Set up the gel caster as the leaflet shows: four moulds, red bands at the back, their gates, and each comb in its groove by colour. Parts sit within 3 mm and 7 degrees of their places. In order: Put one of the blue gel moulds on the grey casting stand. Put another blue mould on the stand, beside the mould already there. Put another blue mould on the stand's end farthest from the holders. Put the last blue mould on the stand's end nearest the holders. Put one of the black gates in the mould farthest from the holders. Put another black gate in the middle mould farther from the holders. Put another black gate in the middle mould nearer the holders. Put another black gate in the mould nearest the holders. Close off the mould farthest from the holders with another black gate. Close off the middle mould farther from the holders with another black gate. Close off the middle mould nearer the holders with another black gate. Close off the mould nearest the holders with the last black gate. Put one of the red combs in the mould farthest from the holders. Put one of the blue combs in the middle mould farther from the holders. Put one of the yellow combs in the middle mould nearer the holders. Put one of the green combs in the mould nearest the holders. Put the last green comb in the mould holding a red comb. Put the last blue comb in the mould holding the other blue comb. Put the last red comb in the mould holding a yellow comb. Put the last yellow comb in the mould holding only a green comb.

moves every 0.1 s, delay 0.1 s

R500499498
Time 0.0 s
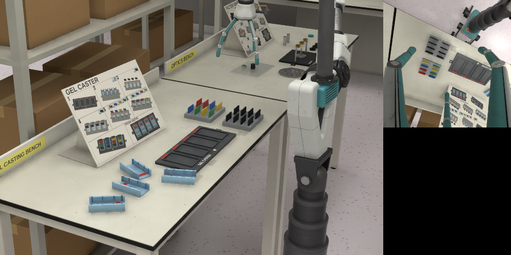C524 R551687837500600500446500416174t500404700i583548700m417548700e635627862

B501504503
B502514511
B504528521
R496498493 B506542531
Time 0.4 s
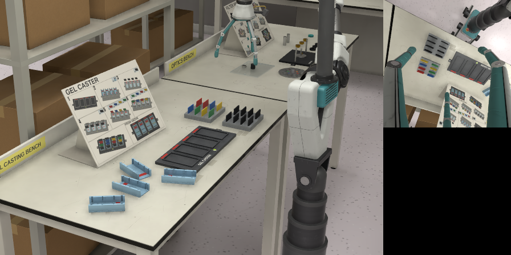C524 R548687835499600499448499415174t500404700i583548700m417548700e632627861

B507552539
B507559544
B508562547
B508562548
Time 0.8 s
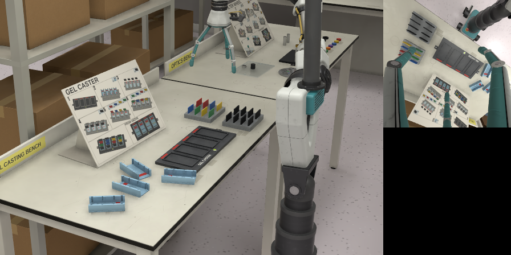C524 R521687807500600500458500409174t500404700i583548700m417548700e604625845

B507558546
B507551540
B506540532
B504528523
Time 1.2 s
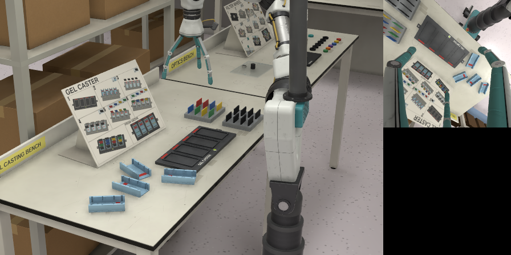C524 R499687776500600500470500405174t500404700i583548700m417548700e577626825

B502515512
hold
hold
hold
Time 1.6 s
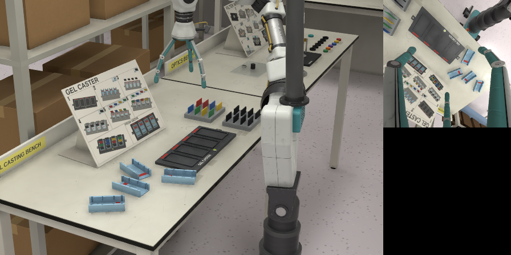C524 R494687769500600500473500404174t500404700i583548700m417548700e569628819

hold
hold
hold
hold
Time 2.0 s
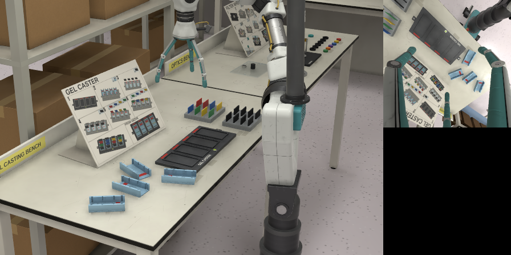C524 R495687771500600499473499404174t500404700i583548700m417548700e569627819

hold
hold
hold
hold
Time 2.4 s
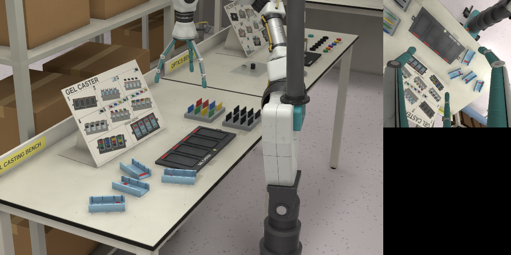C524 R494687770500600500473500404174t500404700i583548700m417548700e568627818

R501499499
R502499502
R504498506500499501500
R506498511500498502500e515506507
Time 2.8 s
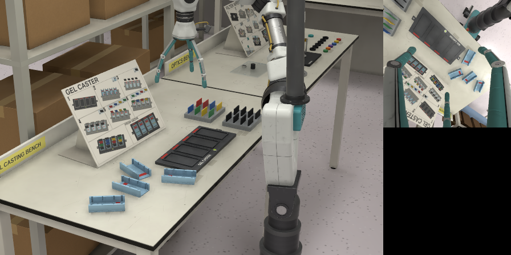C524 R495687770500600500473500404174t500404700i583548700m417548700e568627818

R508498515499497502500e520507508
R509499519499496503500e523508509
R510499522499495503500e526511512
R512501525498494504500e530515513
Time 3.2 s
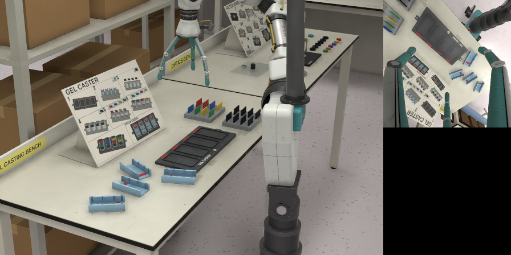C524 R497687776497600498477498403174t500404700i583548700m417548700e574629821

R515502527498493504500e533518514
R517504527497491505500e535522515
R518506527497489505500e536526516
R518509527497488506500e536531517
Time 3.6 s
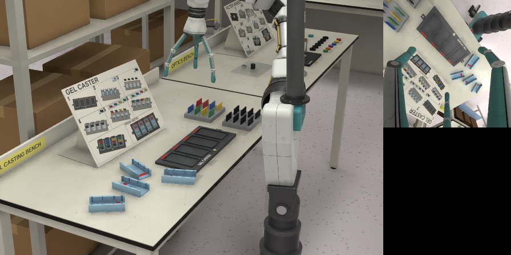C524 R501688786492600494486493401174t500404700i583548700m417548700e585634825

R518513526496486507500e535536517
R517516522496484507500e533540517
R516519518495482508500e530546517
R513522513495479508500e525550517
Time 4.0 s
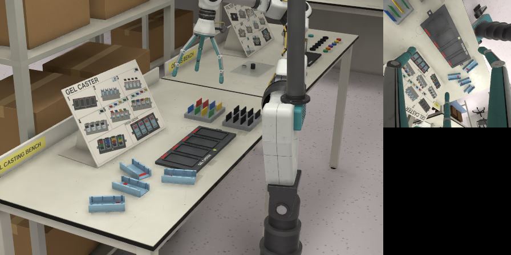C524 R507693795485598487504487401174t500404700i583548700m417548700e597645831

R510525507495477509500e520554517
R506527501495474510500e514556516
R502529493495472512500e507560515
R498529485496469513500e498561514
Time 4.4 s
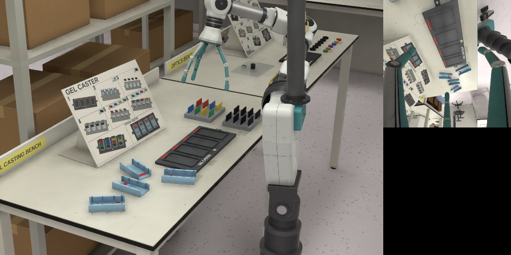C524 R510702797479595475534483407174t500404700i583548700m417548700e605662836

R493528478496467514500e488561513
R489526470497464515500
R485523464498462516500
R482521458499461517500e461555508
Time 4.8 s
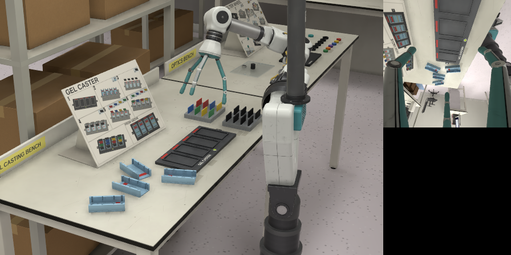C524 R508712789476589461570488430174t500404700i583548700m417548700e603682841

R480517453501460517500e456543505
R480514450502460517500e457529502
R482513448503460516500e450524499
R482512449504460515500e447518497
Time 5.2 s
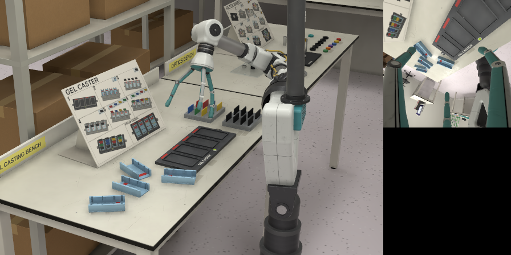C524 R501719773480585451596506471174t500404700i583548700m417548700e586701843

R483512450506460514500e444511494
R485511451508460513500e441505491
R487510452509461512500e440498488
R489509455510462511500e442492486
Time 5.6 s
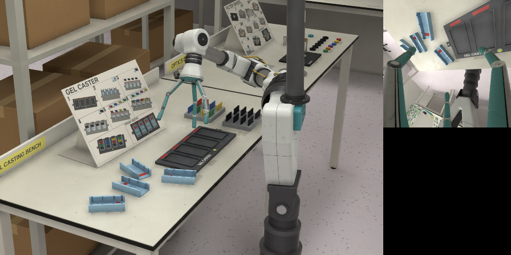C524 R496723755491586450595522521174t500404700i583548700m417548700e564706841

R491508458512464510500e444486484
R494508462513465510500e448482482
R495507465514467509500e452478481
R496507470514469508500e457475480
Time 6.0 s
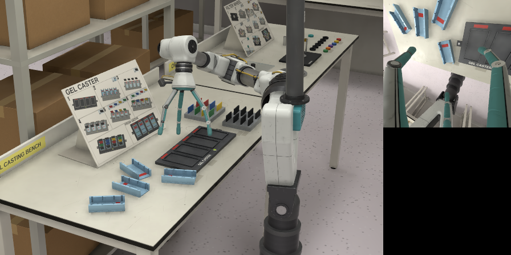C524 R493727742500592461574526562174t500404700i583548700m417548700e542702834

R497507475514471507500e462472479
R497506479514473507500e467473480
R498506483514476506500e472474481
R499505486513479505500e476474481
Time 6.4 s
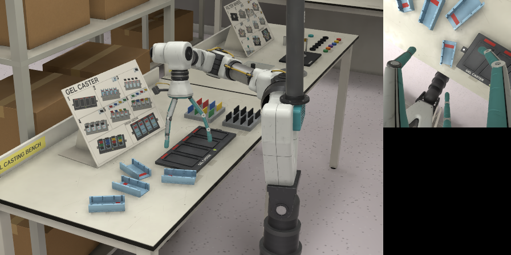C524 R492730735503598478545518588174t500404700i583548700m417548700e526692826

R499504489512481504500e481476484
R499503492510484503500e485481486
R498502494509487502500e488483488
R499502496508490502500e491486490
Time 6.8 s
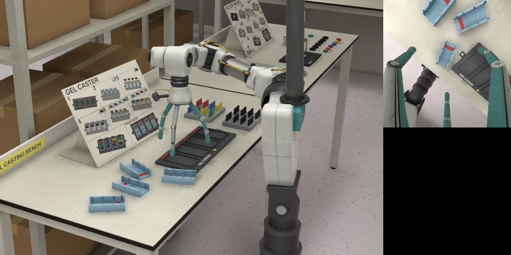C524 R491732732501600493523507597174t500404700i583548700m417548700e517683819

R500501497506492502500e495489494
R501500497504495501500
hold
hold
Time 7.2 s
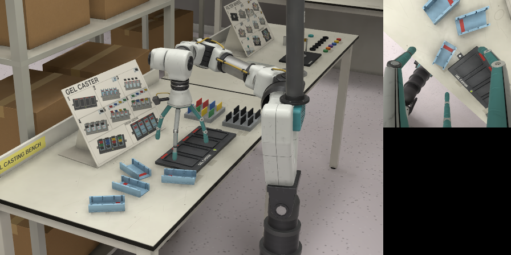C524 R491733732500600500514500599174t500404700i583548700m417548700e514679816

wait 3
R501499497
hold
R501498497
hold
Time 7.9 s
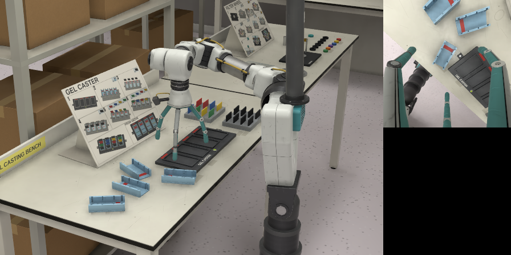C524 R491733732500600500514500599174t500404700i583548700m417548700e514679815

hold
R501499498
hold
R501505498t500505500i495497500m505497500
R501515499t500511500i491495500m509495500
R501528499t500512500i490494500m510494500
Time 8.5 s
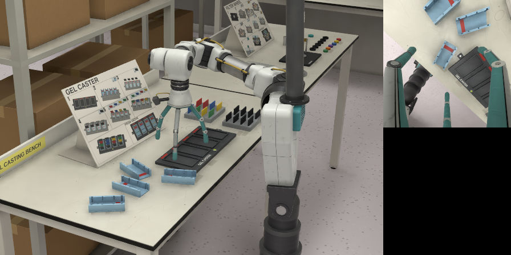C524 R491733732500600500514500599174t500406700i582547700m418547700e513679815

R501539499500499500500t500511500i491495500m509495500
R501542499t500511500i490495500m510495500
R501538499t500511500i491495500m509495500
R501527499t500511500i491494500m509494500
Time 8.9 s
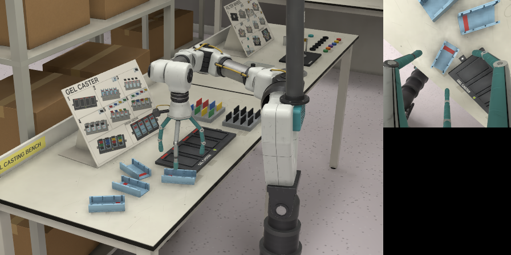C524 R491745732501600500514500599143t500422700i568539700m432539700e514686816

R501515499t500511500i491494500m509494500
R500506499500500501500t500511500i490494500m510494500
Rt500511500i490495500m510495500
Rt500501500i499500500m501500500
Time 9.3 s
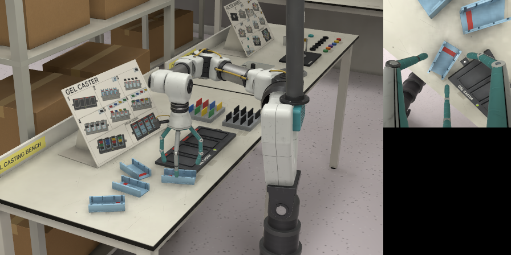C524 R491752732500600500513500599113t500438700i555531700m445531700e514690816

Rt500509500i489494500m511494500
Rt500502500i498499500m502499500
Rt500503500i497498500m503498500
R501502499
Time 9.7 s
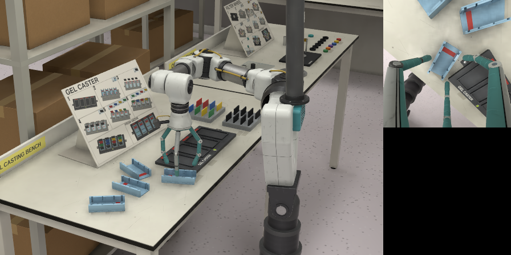C524 R491753732500600500513500599093t500447700i546526700m454526700e514690816

R502510499
R502517499
R501519499
R501516499e504506503
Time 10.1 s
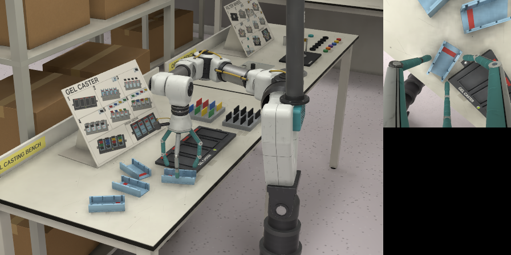C524 R491756732500600500513500599095t500446700i547527700m453527700e514691817

hold
hold
hold
hold
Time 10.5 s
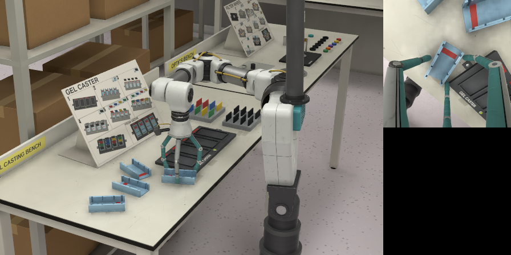C524 R491760732500600500513500599095t500446700i547527700m453527700e515693817

Rt500504500i496498500m504498500
Rt500510500i491495500m509495500
Rt500512500i490494500m510494500
Rt500512500i490494500m510494500
Rt500503499i497498499m503498499
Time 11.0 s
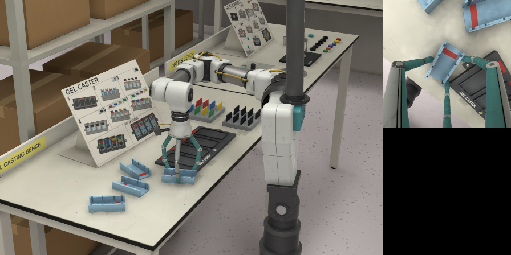C524 R491760732500600500513500599078t500455700i539523700m461523700e515693817

Rt500508498i490492498m510493498
Rt500515497i483487496m517487496
Rt500518497i483488496m517487496
R501493498t500523496i485487496m515485496
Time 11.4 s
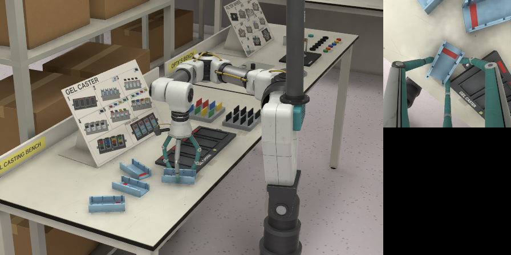C524 R491760732500600500513500599068t500455699i532521699m467522699e515693817

R501481498t500521497i489484497m509487498
R502470502500501500500i491482497m506486498
R504465511500502500500i492481497m506485498
R509469525500504500500
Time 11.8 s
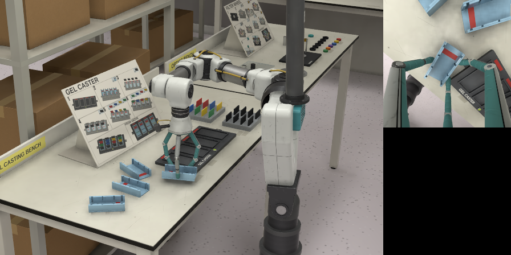C524 R491755732500600500514500599063t500456699i529522698m472520698e515690817

R514481540500506500500i493481497m505485498
R518491552501508500500
R520497558501509499500i493482497m503485498
R520498559501509499500
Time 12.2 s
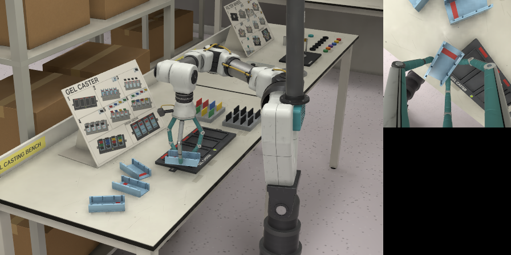C524 R495747744500600500520500598063t500454699i530520698m473519698e526687826

R520499559500509500500i494482497m501485498
R521499559500509500500e576501528
R521499559501509500500e576501523
R520498558501509500500e573501516
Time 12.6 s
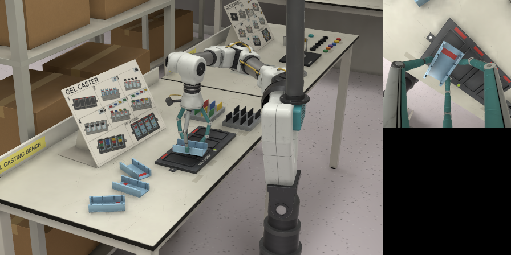C524 R502747766500600499530501595064t500454699i530520698m472518698e551689838

R520499558501509499500e571501511
R520499558501509499500
R519501556501508500500
R516506547501506500500
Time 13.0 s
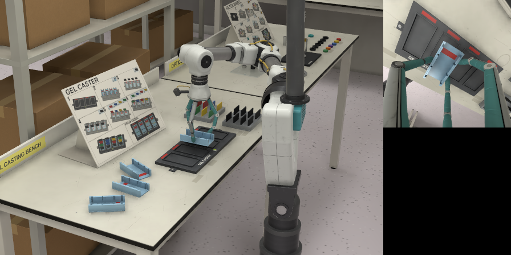C524 R509747787500600500541500591064t500454699i530520698m472518698e575689843

R511514532
R506517516
R503513505
R501506500
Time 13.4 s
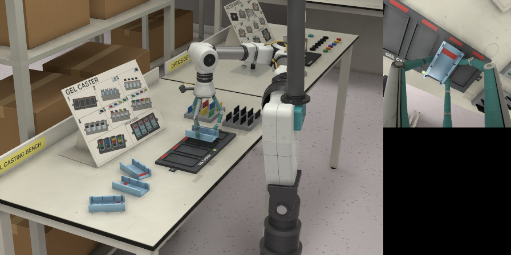C524 R513752800500600500546500589064t500454699i530520698m472518698e589690843

hold
hold
hold
R500503499499498501500
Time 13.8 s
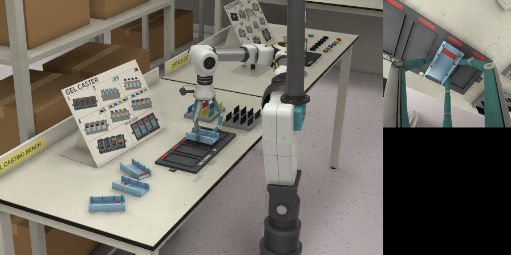C524 R513753801500600500546500589064t500454699i530520698m472518698e590690843

R500507500498497501500
R501509500498497501500
R501509500
R500505499499499500500
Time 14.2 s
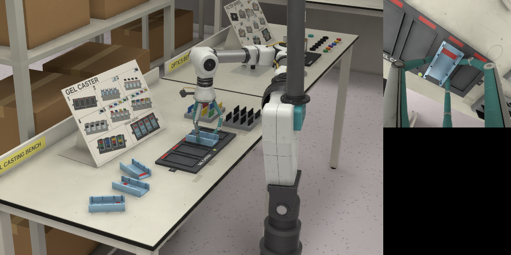C524 R513756801500600498543502590064t500454699i530519698m472518698e591690843

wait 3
Rt500512498i497492499m501494499
Rt500501500i500500501m500500501
Rt500499500i501500500m499500500
Rt500499500i502500500m498500500
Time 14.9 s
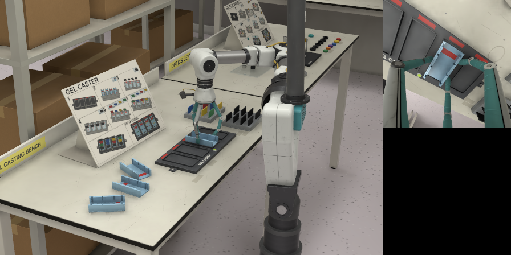C524 R513757801500600498542502591066t500452699i530521699m472519699e592690843

Rt500499500i503500500m497500500
Rt500498500i503501500m497501500
Rt500492500i513506500m487506500
Rt500491500i516506500m484508500
Rt500495500i511504501m488506501
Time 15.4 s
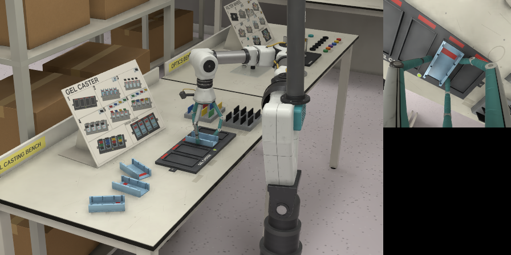C524 R513757801500600498542502591077t500447700i536523699m466521699e592690843

R501499499t500501500i503501501
R501492498t500504500m499500500
R500479497t500504500
R493471491500501500500
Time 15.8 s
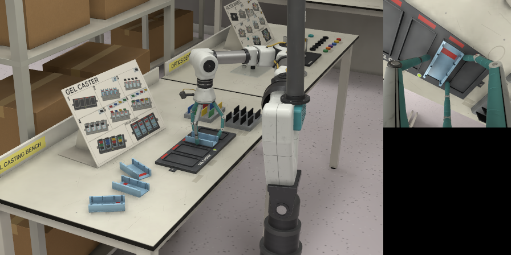C524 R513757801500600498542502591095t500444699i546527700m454527700e592690843

R482472480500504500500
R469480469501506500500
R460489459501509499500e435497499
R455495454501510500500e431496495
